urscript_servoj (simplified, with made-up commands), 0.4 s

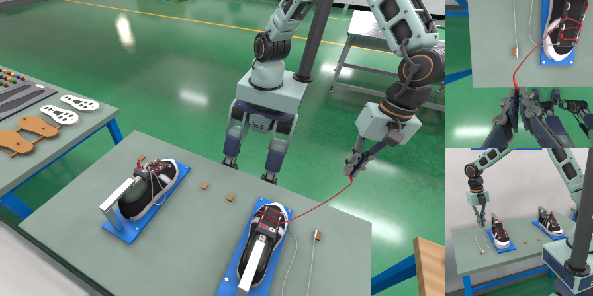R joints -46 28 1 95 -7 57 36, 398 361 249, 7 -5 -100, 25 -96 7, 4. Torso joints 432. Base. Camera 892 206 698, -64 -30 -71, -44 90 2
servoj([-0.8063, 0.4876, 0.0226, 1.6566, -0.1189, 0.9907, 0.6327])
rq_move(248)
set_torso([0.432])
set_base([0.000, 0.000, 0.0000])

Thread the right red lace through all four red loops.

servoj([-0.7340, 0.5463, 0.0386, 1.7020, -0.3522, 0.8266, 0.2136])
rq_move(255)
set_base([0.000, 0.000, 0.0001])
